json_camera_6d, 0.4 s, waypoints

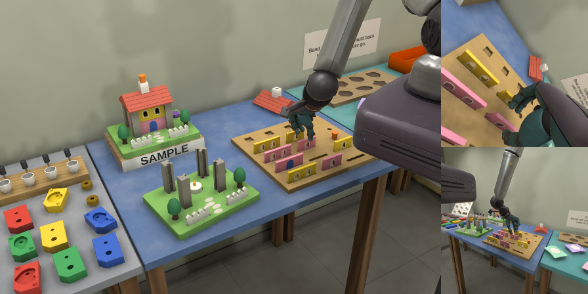R 249 -42 1220, 30 74 60, -43 -45 78, 36, tips 15 21 124, 23 72 126, 6 72 125, -10 40 66, -21 39 59. Base. Camera 671, -4 -85 -52
{"arm": {"position": [0.249, -0.042, 1.220], "rotation": [-0.850, 0.492, -0.187, -0.434, -0.455, 0.778], "gripper": 0.036, "thumb": [0.015, 0.021, 0.124], "index": [0.023, 0.072, 0.126], "middle": [0.006, 0.072, 0.125], "ring": [-0.010, 0.040, 0.066], "little": [-0.021, 0.039, 0.059]}, "base": [0.000, 0.000, 0.000]}

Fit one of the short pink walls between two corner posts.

{"arm": {"position": [0.255, -0.025, 1.236], "rotation": [-0.837, 0.508, -0.203, -0.459, -0.451, 0.765], "gripper": 0.036, "thumb": [0.015, 0.021, 0.124], "index": [0.023, 0.073, 0.126], "middle": [0.006, 0.072, 0.125], "ring": [-0.010, 0.040, 0.066], "little": [-0.021, 0.040, 0.059]}, "base": [0.000, 0.000, 0.000]}
